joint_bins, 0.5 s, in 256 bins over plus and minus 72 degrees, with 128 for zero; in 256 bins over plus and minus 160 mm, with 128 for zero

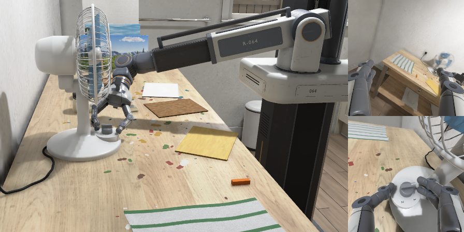R joints 104 75 159 60 -78 -25, 108 -780 56, 80 -28 -53, -20 -96 21, 46, tips 0 -32 145, 12 31 146, -12 31 146. L joints 10 95 37 80 -89 30, 550 16 338, 22 -96 -17, -87 -27 41, 126, tips 0 75 145, 12 -74 147, -12 -74 147. Torso joints 689. Camera 1116 -807 476, -91 20 -36, 20 98 4

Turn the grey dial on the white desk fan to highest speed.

128 128 128 128 128 128 22 128 144 125 128 115 126 128 115 126 128 128 128 128 128 128 255 128 128 128 128 128 128 128 128 128 128
